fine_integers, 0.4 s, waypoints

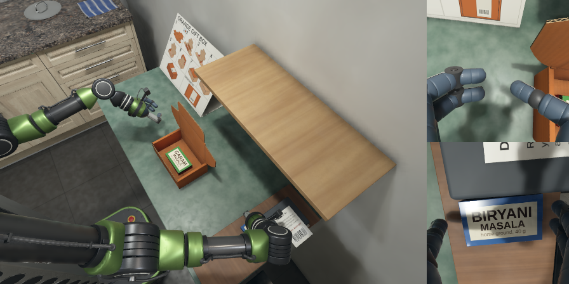R 589 -412 47, 20 -2 -98, 2 -100 3, 126, tips 0 -72 145, 12 71 147, -12 71 146. L 522 188 130, 66 8 -75, 7 -100 -5, 26, tips 0 22 129, 12 -21 130, -12 -21 130. Base. Camera 349 -474 925, 30 44 -85, 83 -55 1
58906,-41197,4730,31019,325,3076,12591,0,-7204,14549,1151,7094,14675,-1152,7100,14649,52202,18771,12960,-28764,-747,-10831,2597,0,2208,12932,1151,-2096,13035,-1152,-2101,13018,0,0,0

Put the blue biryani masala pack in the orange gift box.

58875,-41400,4719,31073,337,3033,12590,0,-7198,14554,1151,7088,14682,-1151,7094,14655,52140,18828,12977,-28764,-752,-10834,2613,0,2234,12873,1152,-2107,13027,-1151,-2112,13010,-2,-1,1
